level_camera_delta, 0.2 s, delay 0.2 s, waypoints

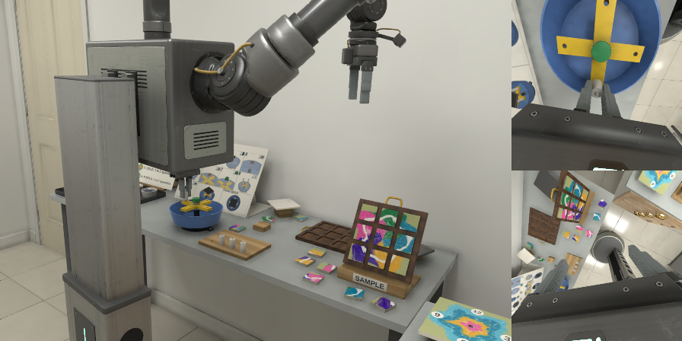R 253 77 1070, 0 100 0, 1 0 -100, 110. L -261 499 1591, 0 100 0, -71 0 -71, 18. Base. Camera 1415, 0 24 97, 100 -2 0

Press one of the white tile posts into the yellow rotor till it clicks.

R499500500501500499500 L499514501495500494482 B500500499
